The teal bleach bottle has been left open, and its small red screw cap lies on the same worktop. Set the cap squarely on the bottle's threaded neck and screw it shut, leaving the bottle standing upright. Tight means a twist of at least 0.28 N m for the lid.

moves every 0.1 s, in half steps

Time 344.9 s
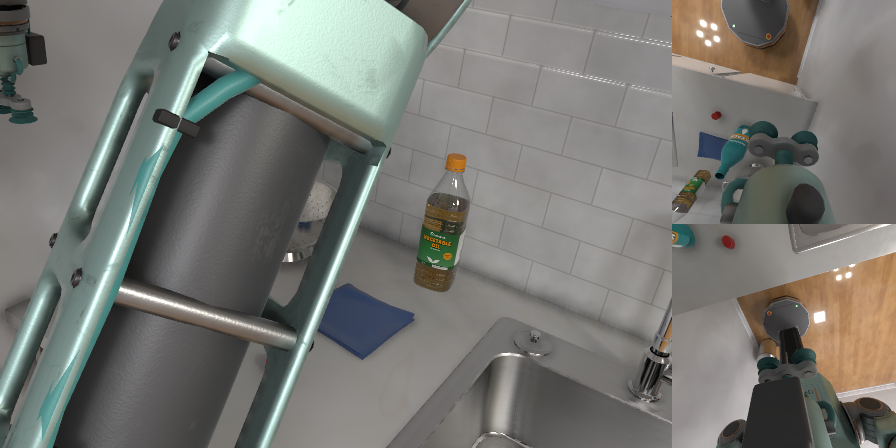C527 R482566383500600500582500443040e498502312 L400571444500600500418500557040e402499369

hold
R496510506504502502500 L510510500500496500500
R490524516508504504500 L524526498500488500500
R488544526514508508500 L544546497500474500500
R482560538524512512500 L562566497500458500500
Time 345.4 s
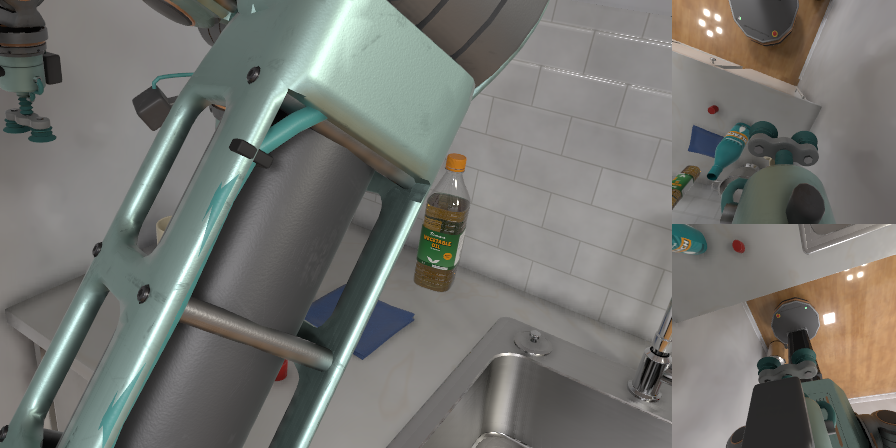C527 R479573387496600508579508440040e504506313 L407579443500600500410500544040e405501370

R477572548532516516500 L574576495500446500500
R473580552540520520500 L580582491500436500500
R469584554548522525500 L580584487500428500500
R467584554554526527500 L578582487500422500500
R467584554558528529500 L580580487502418498500e516522528
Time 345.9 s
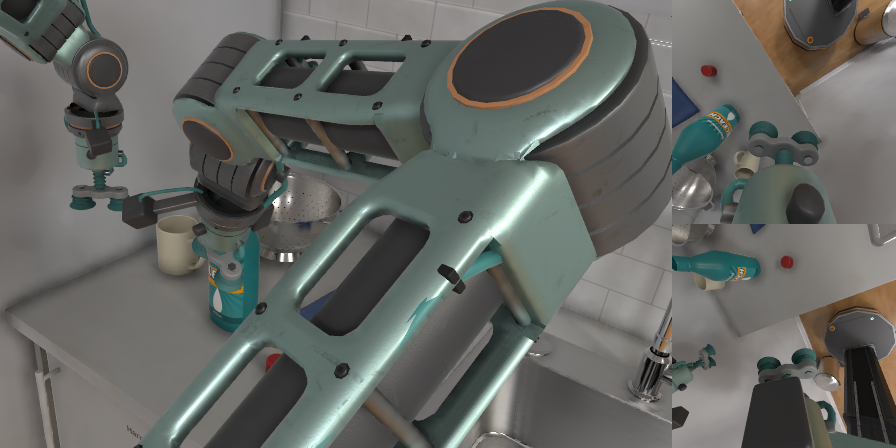C527 R471596402481585550560550437040e524523319 L429602441499600499402499480040e414508375

R467584554558528531500e556602537 L582580487502416498500
R467584556558528531500e547618547 L582580489500416500500
R469584556560526529500 L584580491500418500500
R471578550554524527500 L580572493500426498500
R475568542544522523500 L568560493502436498500
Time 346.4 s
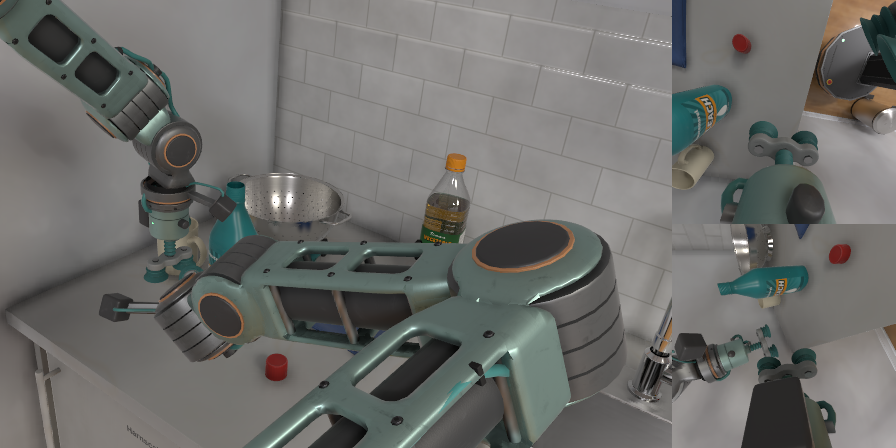C527 R462617416480544588526589462040e534556332 L452623439499600499442499418040e421518386

R478560538540520518500e504642532 L558554495502444498500
R478560540538518516500e480636540 L558554497500446498500
R481564544536518516500 L562558499500446500500
R481568548534516516500 L566564501500446500500
R481570554532516514500 L572572503502446500500
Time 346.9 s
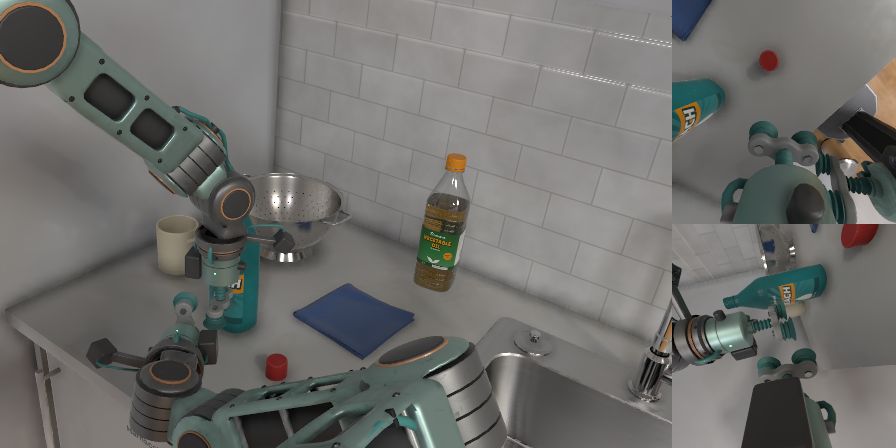C527 R456634428491512599505599489040e524588344 L469640439499600499491499400040e427532394

R479568554530514512500 L572574501502446500500e524582536
R479558548520508506500 L564570499502456498500e516580536
R485546544 L552560501502466498500e514574528
R492532536502500500500 L536546502500476498500e512560520
R496520526 L522534500500486500500e508542510
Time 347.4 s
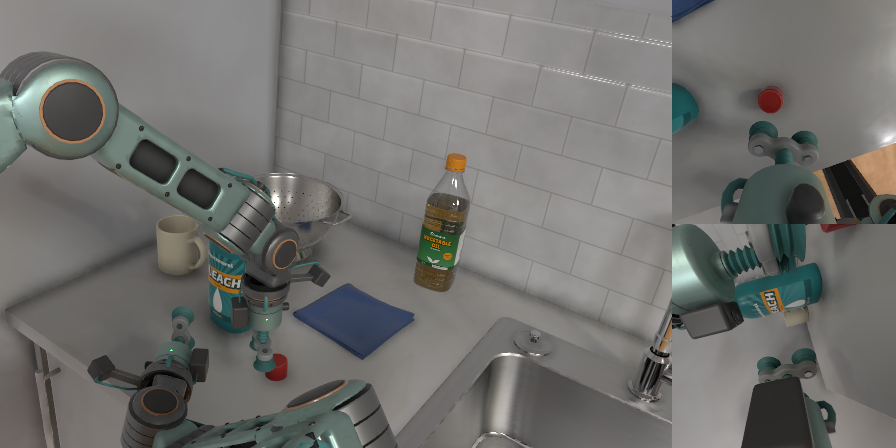C527 R452647440496500600500600500040e507607350 L484656439500600499525499403040e432553402

R498510514 L510516500502494500500
hold
L500498500
hold
L504502502500500500460
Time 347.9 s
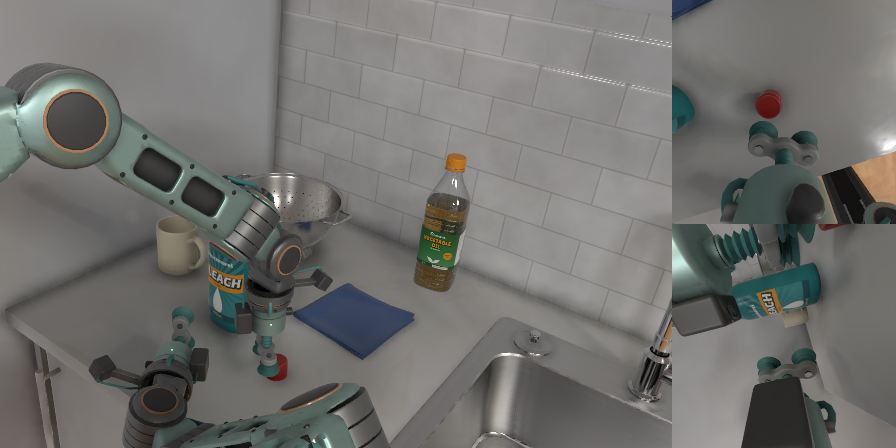C527 R452648442496500600500600500040e506608350 L485657439500600500527500404040e433556403

L516504506
L526508512
L524516510
L516522504
L508522502
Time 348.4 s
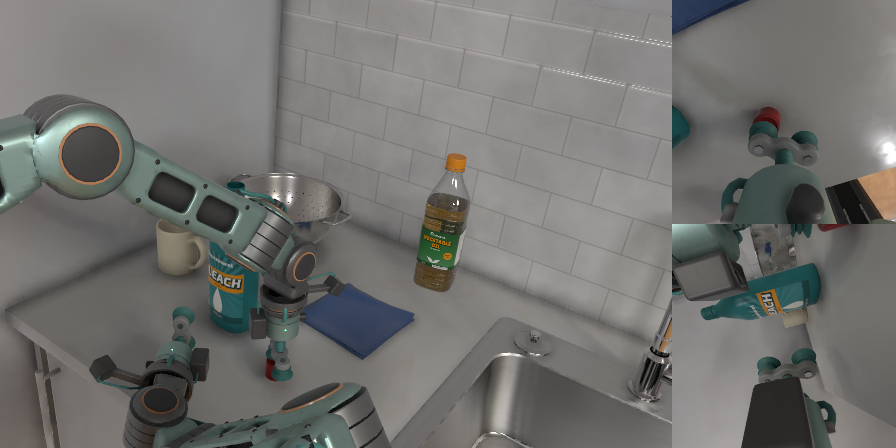C527 R452648442496500600500600500040e506608350 L490662442499600500527500404000e436563402

L502520502
L498518500
L500512500
hold
hold
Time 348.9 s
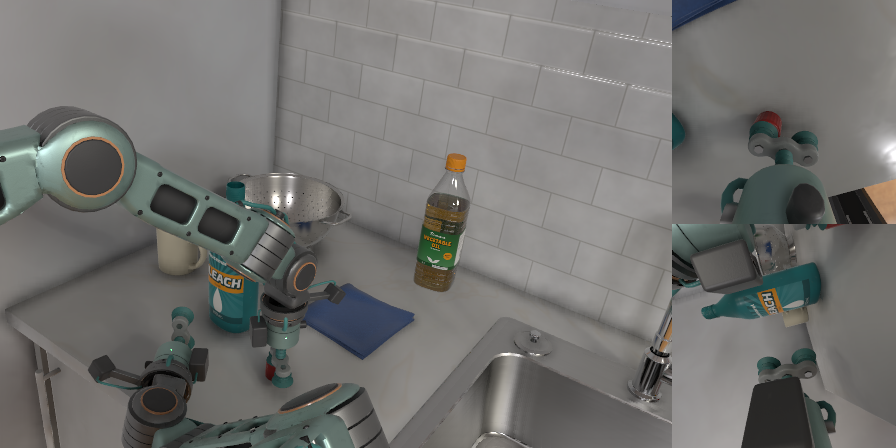C527 R452648441496500600500600500040e506608350 L490664442499600502527502404000e437566402

hold
L494486498
L490460498
L484426500494498496500
R502498500 L474404502494494496500
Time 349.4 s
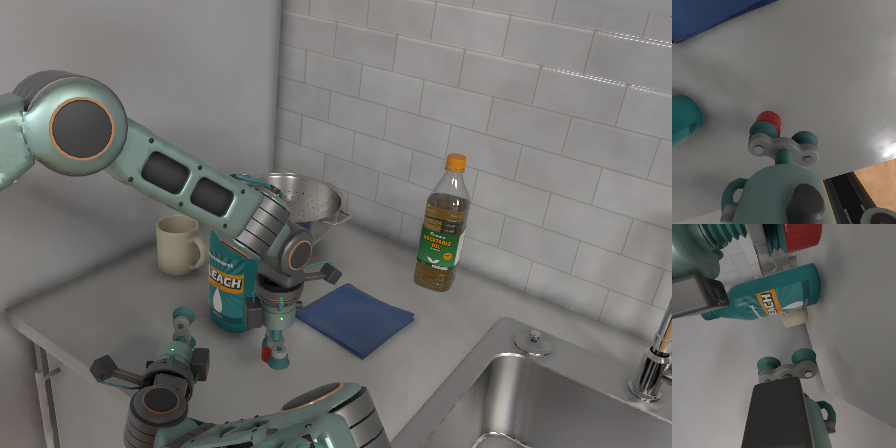C527 R452648442496500600500600500040e506608350 L487653442500600503528503404000e435557402

R514498514 L464390506496492496500
R530498532 L460384510496492496500e450402497
R539496546 L458384511494492496500
R545496553 L456384513494490496500
R541496552 L454384517496488494500
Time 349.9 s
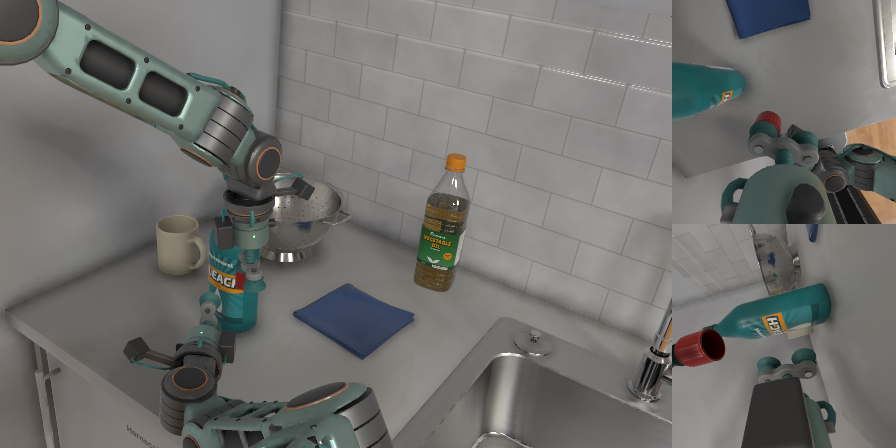C527 R461647453496500600500600500040e507607350 L476621445504600505536503407000e421530399

R535496548500502500500 L452386519496488494500
R527496544 L448388519496490494500
R521498542500500500460 L444392523496490492500
R518498538 L436402533494490494500
R512498536 L429418543494492494500
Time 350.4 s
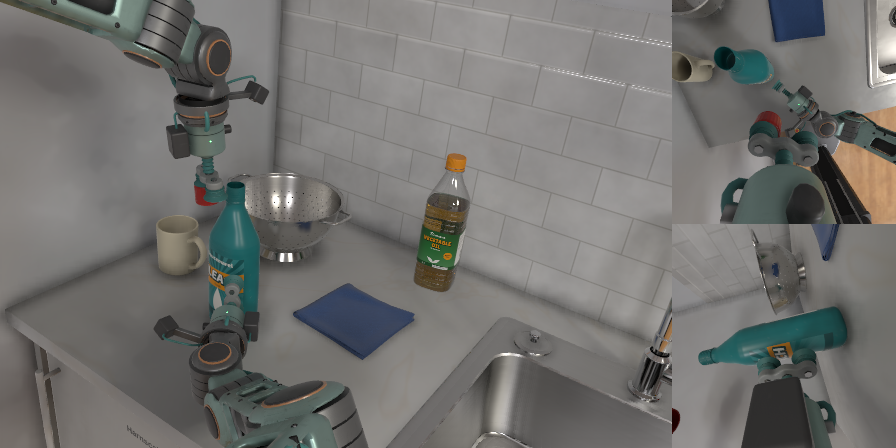C527 R467646465496500600500600500000e501609352 L459592452508599507546502411000e403513395

R508500532 L433456551496494494500e452486509
R504500526 L445492557496496496500e470504522
R504500520 L477510548
R502500516 L508518534496498496500
L514512516
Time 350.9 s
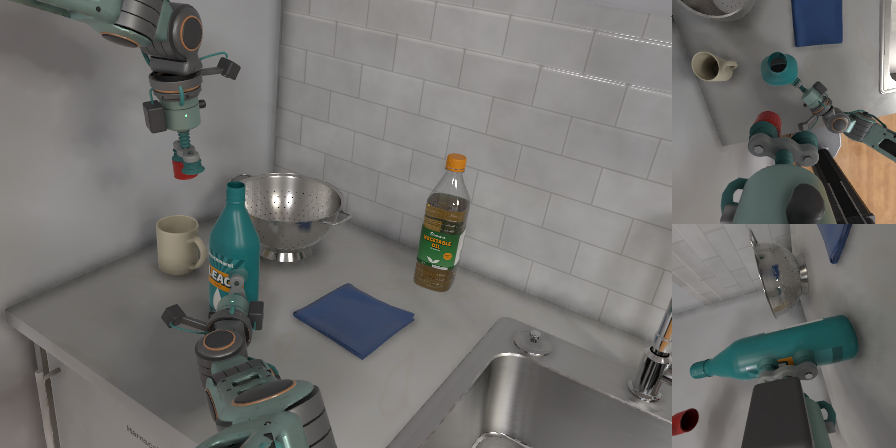C527 R468646471496500600500600500000e495611354 L452591464510599507549502413000e398513399

hold
L502500498494500496500
L500500498492500496500
hold
L500502500492502496500
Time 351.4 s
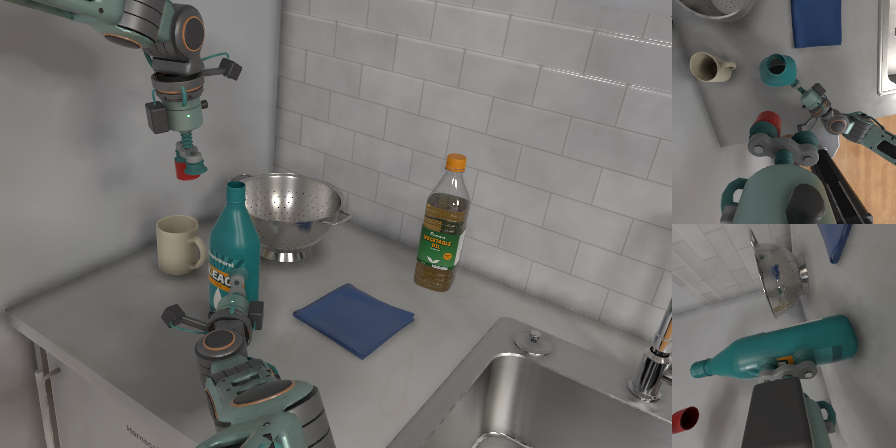C527 R468646471497500600500600500000e494611354 L452591464510599506549500413000e398514400

hold
hold
hold
L500500500
R500500502
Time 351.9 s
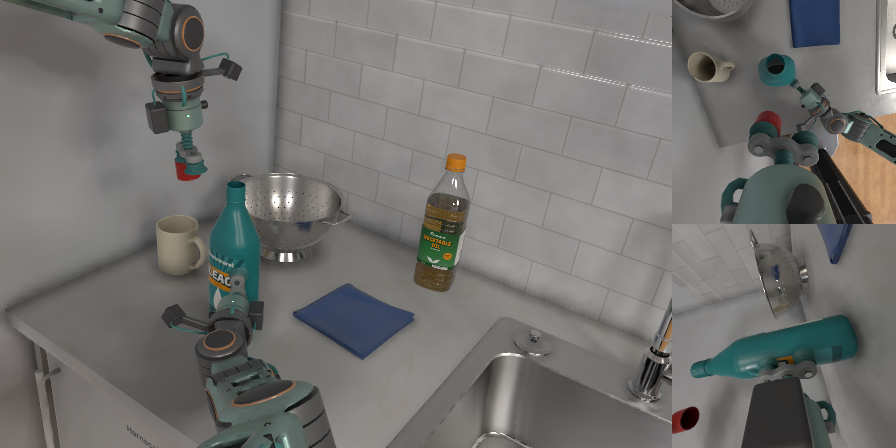C527 R468646471497500600500600500000e494611354 L452591464511599506549500413000e398515401

R500500504 L500500500
R500500504
R500500504
R500500504
hold
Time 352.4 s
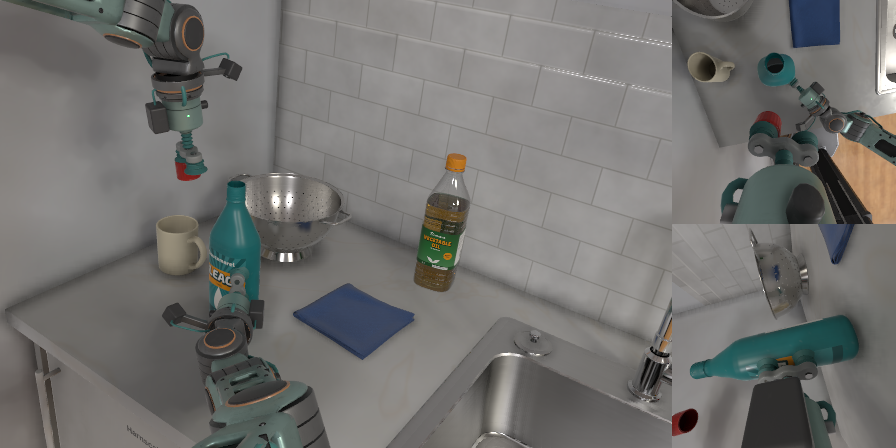C527 R468646472497500600500600500000e493611354 L452591464511599506549500413000e398515401

hold
hold
R500500504
R500500506
hold
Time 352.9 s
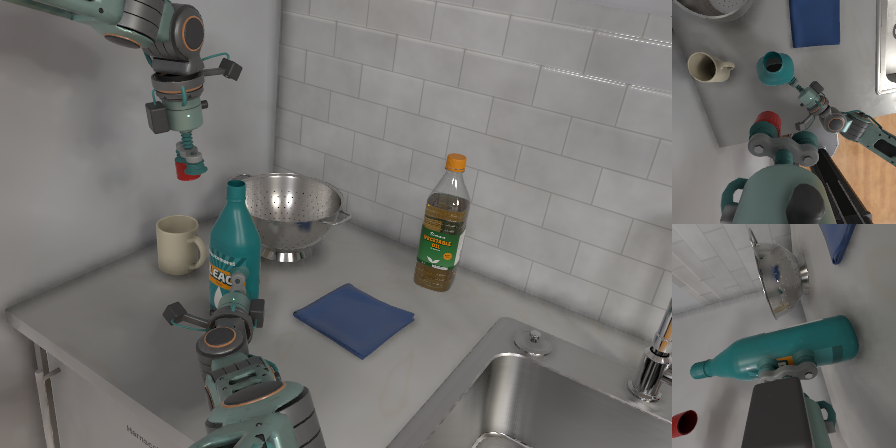C527 R468646473497500600500600500000e492612354 L452591464511599506549500413000e398515401

R500500504
hold
hold
hold
R498500498
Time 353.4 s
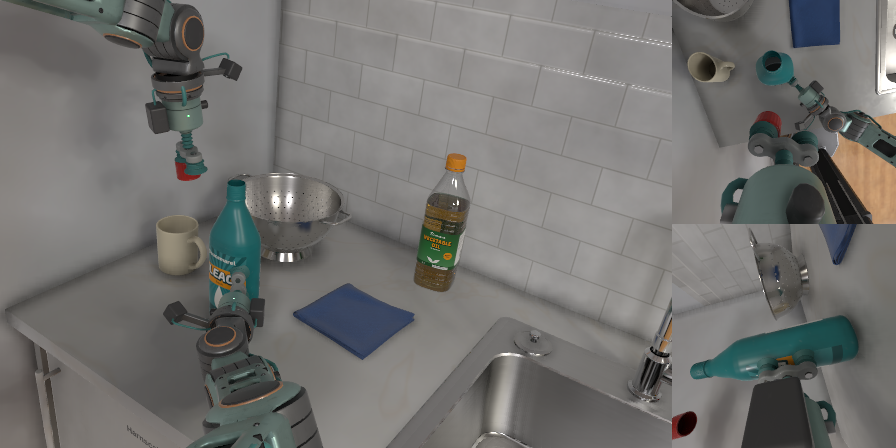C527 R468646473497500600500600500000e492612354 L452591464511599506549500413000e398515401

R496500494500502500500
R496500492500506500500
R494500494500508500500
R496500498500506500500
R496500504500504500500
